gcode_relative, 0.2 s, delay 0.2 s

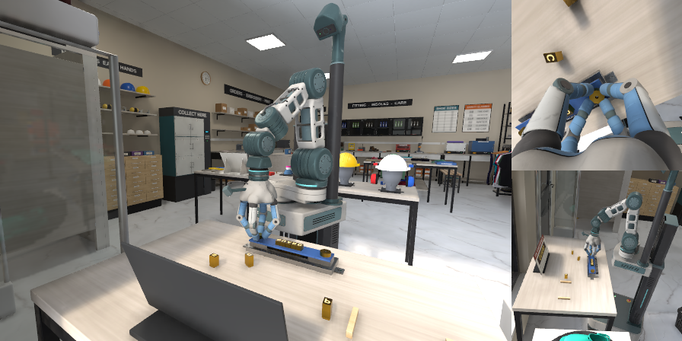R 325 175 53, 0 0 -100, -84 -55 0, 22, tips 0 -20 157, 21 0 157, 0 20 158, -20 0 158. Base. Camera 765 706 324, -62 -77 -12, -78 63 1

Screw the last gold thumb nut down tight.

G91 G1 X-0.3 Y0.1 Z-0.1 A0.1 B-0.2 C-0.5 S7.5
